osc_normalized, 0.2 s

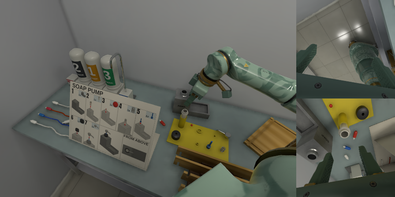R 391 -403 212, 25 16 -95, -49 87 1, 52. L 471 392 360, 0 0 -100, 0 -100 0, 110. Base. Camera 103 -39 654, 61 -34 -72, -49 -87 0

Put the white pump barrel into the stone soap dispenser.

[-0.001, 0.004, -0.076, -0.173, 0.269, 0.051, 0.05, 0.000, 0.000, 0.000, 0.000, 0.000, 0.000, -1.00, 0.000, 0.000, 0.000]
